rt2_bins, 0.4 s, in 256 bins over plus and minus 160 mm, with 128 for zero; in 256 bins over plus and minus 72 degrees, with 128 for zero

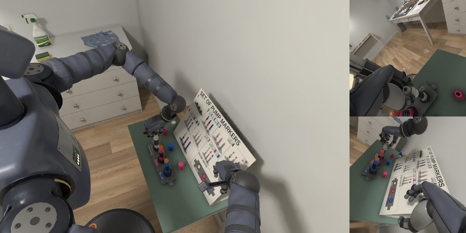R 519 -157 202, 0 0 -100, 34 94 0, 45, tips 15 16 124, 23 77 125, 6 77 125, -10 40 66, -22 40 60. L 405 204 127, 0 0 -100, 93 -36 0, 17, tips 15 -30 125, 24 -61 126, 6 -62 125, -10 -43 56, -22 -42 51. Camera 243 -423 929, 26 63 -73, 91 -41 -3

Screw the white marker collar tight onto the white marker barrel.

0 128 128 128 128 128 128 134 128 128 128 128 128 128 128 128 128 128 128 128 128 128 128 128 128 128 128 128 104 248 128 128 128 128 128 128 128 128 128 128 128 128 128 128 128
